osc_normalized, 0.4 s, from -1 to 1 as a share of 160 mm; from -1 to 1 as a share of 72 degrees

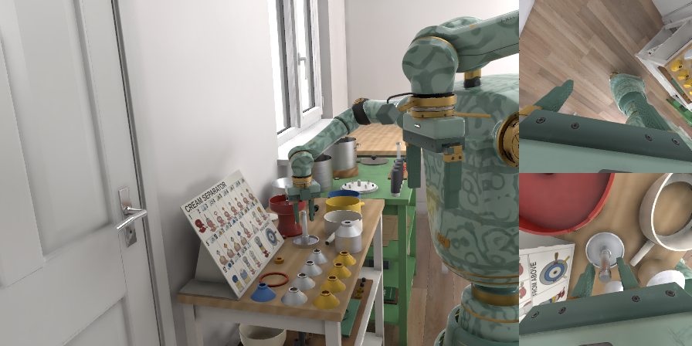R 401 -478 93, -1 0 -100, -100 -1 1, 40. L 391 380 424, 0 0 -100, 0 -100 0, 110. Base. Camera 769 1093 662, -14 -96 -24, -98 16 -8

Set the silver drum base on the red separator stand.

[0.001, -0.001, -0.005, 0.000, -0.005, -0.007, 0.92, 0.000, 0.000, 0.000, 0.000, 0.000, 0.000, -1.00, 0.000, 0.000, 0.000]
